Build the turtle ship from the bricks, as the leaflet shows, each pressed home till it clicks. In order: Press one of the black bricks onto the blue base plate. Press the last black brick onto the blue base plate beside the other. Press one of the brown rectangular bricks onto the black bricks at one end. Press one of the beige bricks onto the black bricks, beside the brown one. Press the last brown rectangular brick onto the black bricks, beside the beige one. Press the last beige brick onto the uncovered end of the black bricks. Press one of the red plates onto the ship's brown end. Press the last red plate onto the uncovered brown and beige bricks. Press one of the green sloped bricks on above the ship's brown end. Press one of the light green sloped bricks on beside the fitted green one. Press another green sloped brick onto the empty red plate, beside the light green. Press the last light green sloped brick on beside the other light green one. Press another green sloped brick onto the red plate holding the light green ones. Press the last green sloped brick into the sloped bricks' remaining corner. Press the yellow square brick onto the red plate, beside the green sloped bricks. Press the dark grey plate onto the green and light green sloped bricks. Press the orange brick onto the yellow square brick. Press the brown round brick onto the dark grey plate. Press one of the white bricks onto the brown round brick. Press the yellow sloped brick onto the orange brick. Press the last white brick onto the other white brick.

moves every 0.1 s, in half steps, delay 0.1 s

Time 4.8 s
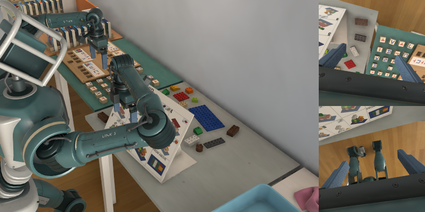C535 R471688504500600500555500417110e500645436 L433691612499600499445500583110e359646612

hold
R500494500 L500494500
R500482500e500482500 L500482500e500482500
R500464500e500464500 L500464500e500464500
R500452500e500454500 L500452500e500454500
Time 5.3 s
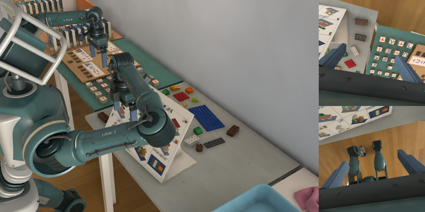C535 R471685504500600500555500417110e500644436 L433688613499600499445500583110e359645612

R500448500e500454500 L500448500e501454498
R500452500e500456500 L500452500e501456498
R500458500e500458500 L500458500e500458500
R500468500e501462498 L500468500e499462502
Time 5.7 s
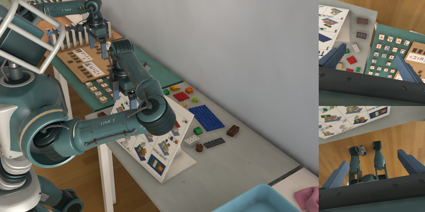C535 R471674504500600500555500417110e500634436 L433677613499600499445500583110e359635612

R500482500e501472498 L500482500e499472502
hold
hold
hold
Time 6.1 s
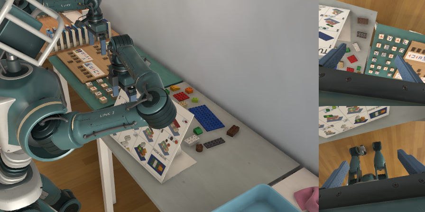C535 R471671504500600500555500417110e500628436 L433674612499600499445500584110e359629612

hold
L504514498500500500467
L510534498
L518566497
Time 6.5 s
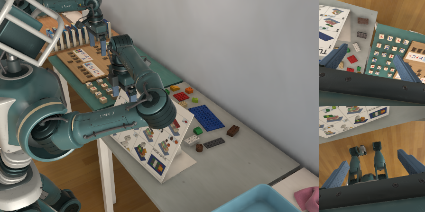C535 R471671504500600500555500417110e500628436 L434676612499600499445500583100e359630612

L527594496
L529614496e528528510
L533624494e536530509
L535628492501502498500e543530507
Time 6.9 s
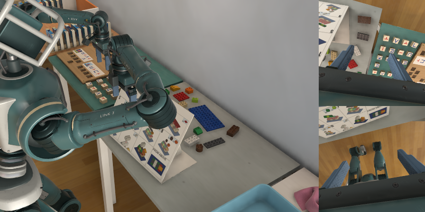C535 R471671504500600500555500417110e500628436 L439697611499600499445500584077e363635614

L535630495
L535626495
L533624494
L531620494
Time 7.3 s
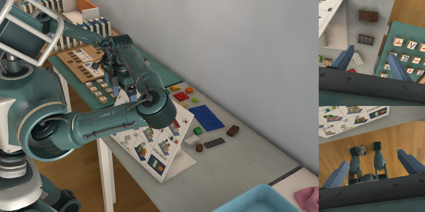C535 R471671504500600500555500417110e500628436 L446725610499600500446500584077e374643615

L529610496e555546493
L524584496e546534491
L517556498
L508534499
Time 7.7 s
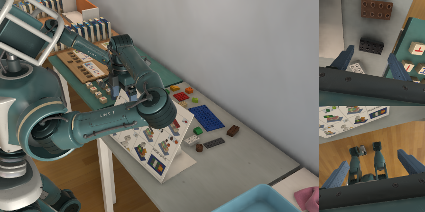C535 R471671504500600500555500417110e500628436 L452747608499600500446500584077e387654614

L504518501
hold
hold
hold
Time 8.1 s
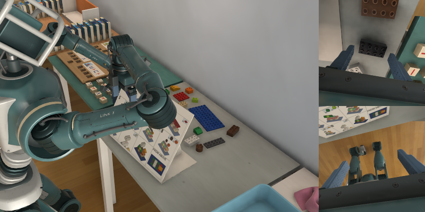C535 R471671504500600500555500417110e500628436 L452749609500600500446500584077e388655613

L500500500
L500502500
L497512500
L497522500501502498500
L497526500
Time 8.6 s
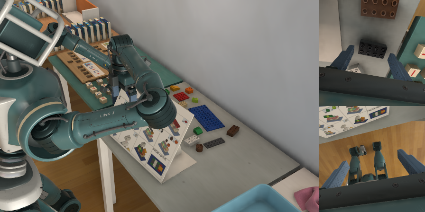C535 R471671504500600500555500417110e500628436 L452751609500600500446500584077e388656613

L499522502500500500500
L500516500
L500510500
L500506500
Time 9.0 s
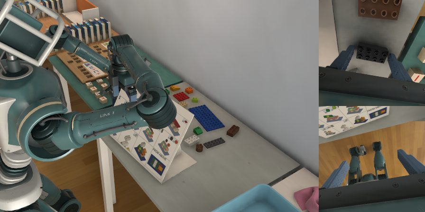C535 R471671504500600500555500417110e500628436 L452755609500600500446500584077e389658613

hold
hold
L500500500500500500473
hold
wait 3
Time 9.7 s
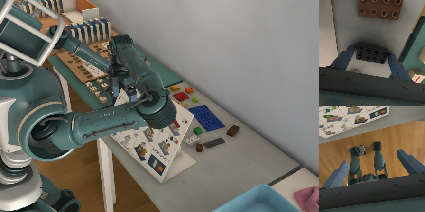C535 R471671504500600500555500417110e500628436 L452756609500600500446500584074e389659613

hold
hold
hold
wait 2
L497486503
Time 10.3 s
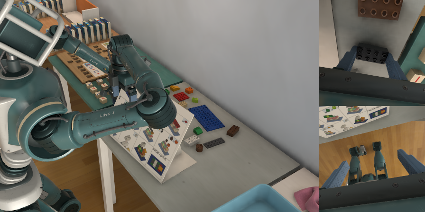C535 R471671504500600500555500417110e500628436 L452756609500600500446500584062e389659613

L490472510500496500500
L474456528500490500500
L454448547500482500500
L433460569500476500500
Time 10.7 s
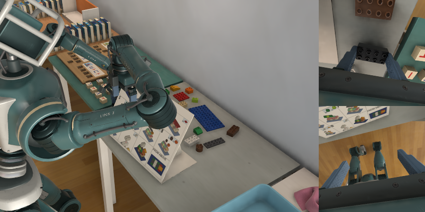C535 R471671504500600500555500417110e500628436 L448749613500600500442500581062e381654615

L419480584499470502500
L413494591499468502500
L411498593500468500500
L409500593500468500500
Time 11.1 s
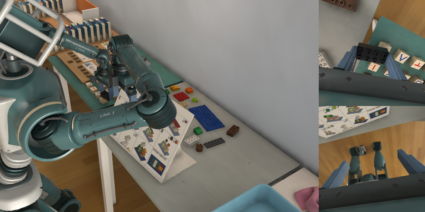C535 R471671504500600500555500417110e500628436 L433745628500600500427500569062e368654617

L410500592500470500500
L411500593500470500500
L413500591502468501500
L417500587502468501500
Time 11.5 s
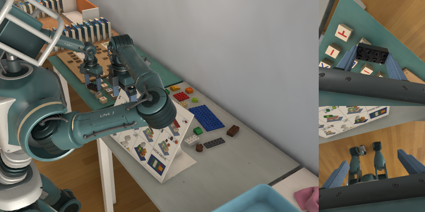C535 R471671504500600500555500417110e500628436 L414744648500600499414501550062e355656616

L427500574500472500500
L449500554500480500500
L468500533502486501500
L486500517
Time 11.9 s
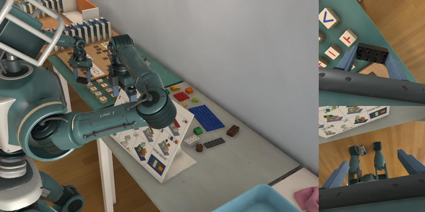C535 R471671504500600500555500417110e500628436 L399744664500600499405501532062e351658616

hold
hold
hold
B501500498
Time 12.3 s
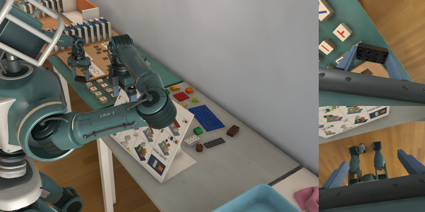C535 R471671504500600500555500417110e500628436 L397744666500600500404500529062e351658616

B502500491
B505499480
B507498469
B510498459
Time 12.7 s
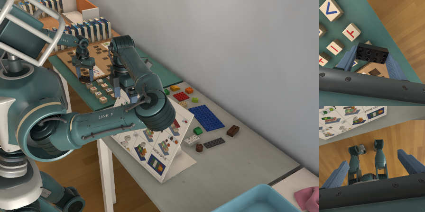C535 R473671501501600500552500415110e499628433 L405744666500600500406500533062e355658617

B512497450
B514497442
B516496434
B517496429
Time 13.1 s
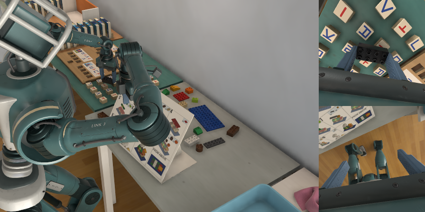C535 R480671489500600500538500407110e496628419 L439744663500600500412500547062e380658622

B518495425
B518495422
B519495421
B519495420
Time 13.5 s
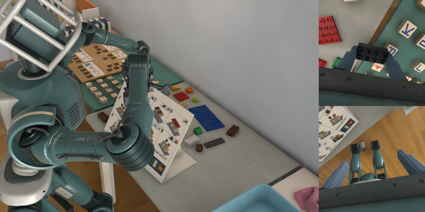C535 R487671467500600500513500401110e482628394 L492744645500600500427500568062e428658621

B519495421
B518495424
B517496428
B515496433
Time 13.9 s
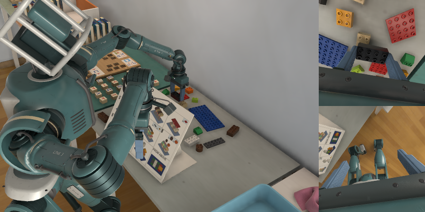C535 R488671447500600500490500400110e467628376 L533744619500600500444499583062e465658610

B514497440
B512497448
B510498458
B508498467
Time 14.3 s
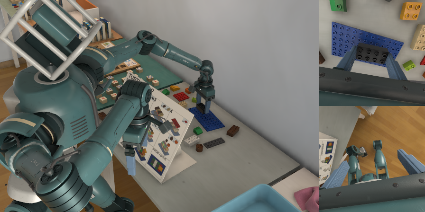C535 R486671434500600500476500403110e456628368 L556745598500600501457499590062e485658600

B506499477
B503499487
hold
hold
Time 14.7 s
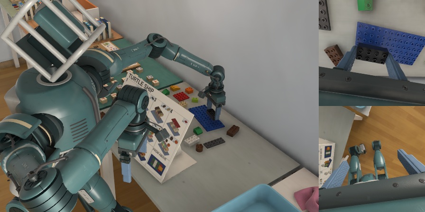C535 R485671429500600500470500405110e450628364 L564745588500600501463499593062e496658593

hold
hold
hold
hold
L497510505
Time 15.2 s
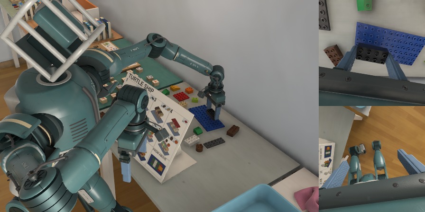C535 R485671429500600500470500405110e450628364 L564744589500600500462500593062e496658593

L492520512500498500500
L489526517
L489526517500496500500
L494520509
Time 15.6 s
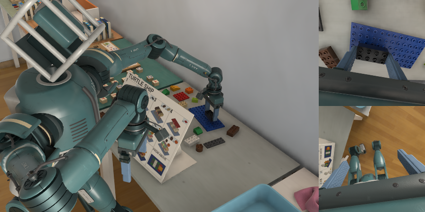C535 R485671429500600500470500405110e450628364 L562749591500600500461500592062e495659593

L498514502
hold
hold
hold
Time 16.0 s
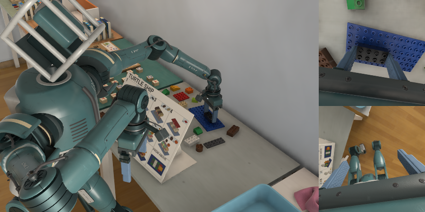C535 R485671429500600500470500405110e450628364 L562751592500600500460500592062e496660593

L498502500
L496506501
L498508500498502500500
L500508502
L502506502500500500500
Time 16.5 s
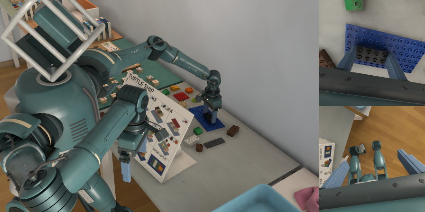C535 R485671429500600500470500405110e450628364 L562752592500600500461500592062e496661593

L502506502
L502510500
L500512500
L500518500
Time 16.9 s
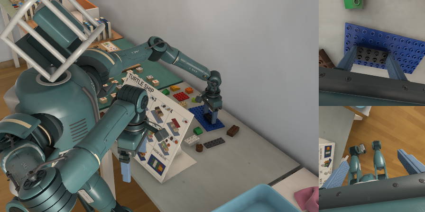C535 R484671429501600500470500405110e450628364 L562753592500600500461500592062e497662592

L500522500
L500526500
L500530500
L500530500
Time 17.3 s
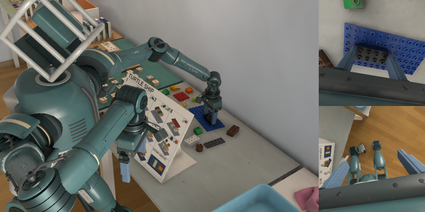C535 R484671429501600500470500405110e450628364 L562754592500600500461500592062e497662592

L500532500
hold
hold
hold
L498518500
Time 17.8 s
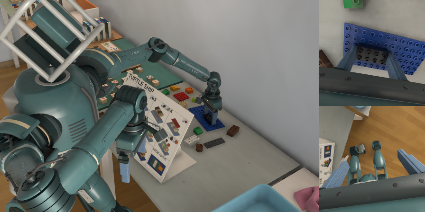C535 R484671429501600500470500405110e450628364 L562755592500600500461500592062e497663592

L498506500
L500502498
L500500498498500500510
L500500498498500500509
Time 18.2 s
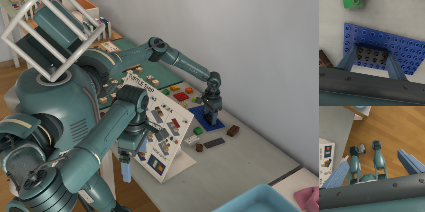C535 R485671429500600500470500405110e450628364 L562755592500600500461500592062e497662592

hold
hold
L500496500
L500484500
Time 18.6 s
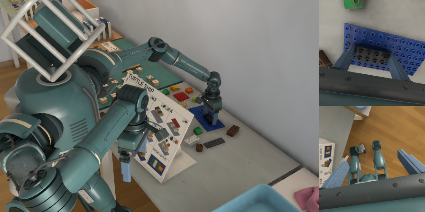C535 R485671429500600500470500405110e450628364 L562754592500600499461500592071e497662592

L496470501500498500500
L485458497500488500500
L466456493500470500473
L440466486500444500500
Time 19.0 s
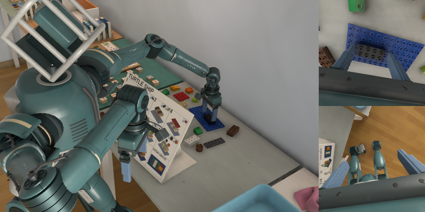C535 R485671429500600500470500405110e450628364 L560747592500600500455500589071e494660595

L418478481500420500500
L409492476500408500500
L409502474498404500500
L418512479498404500500
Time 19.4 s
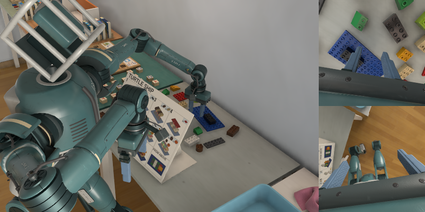C535 R485671429500600500470500405110e450628364 L542743587501600500413500550044e478658605

L429520482498404500500
L450522486498410500500
L467524491498424502500
L483520495500452502500
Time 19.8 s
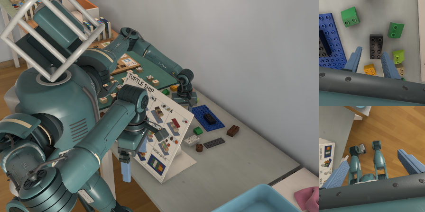C535 R485671429500600500470500405110e450628364 L528748584500600500402500478044e466658609

L494516499500478500500
hold
L500504500
hold
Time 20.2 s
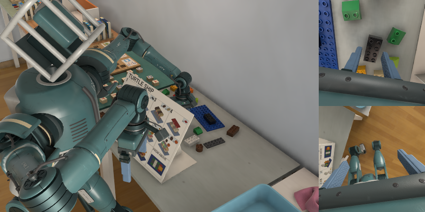C535 R485671429500600500470500405110e450628364 L527750584500600500405500469044e467658609

hold
L500510500
L498520500
L498522500
L500518498
